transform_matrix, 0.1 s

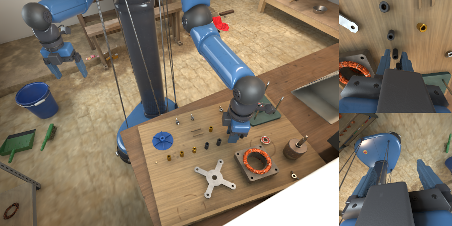R 216 -245 159, 0 0 -100, 0 -100 0, 94. L 467 345 47, 0 0 -100, -99 10 0, 25. Base. Camera 812 155 635, -62 -3 -79, 3 100 -6
right matrix: 1.000 0.000 0.001 0.216 0.000 -1.000 0.002 -0.245 0.001 -0.002 -1.000 0.159; gripper: 0.094
left matrix: -0.101 -0.995 -0.001 0.467 -0.995 0.101 -0.002 0.345 0.002 0.001 -1.000 0.047; gripper: 0.025
base: 0.000 0.000 0.000

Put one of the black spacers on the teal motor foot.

left matrix: -0.101 -0.995 0.000 0.467 -0.995 0.101 -0.002 0.345 0.002 -0.001 -1.000 0.042; gripper: 0.009
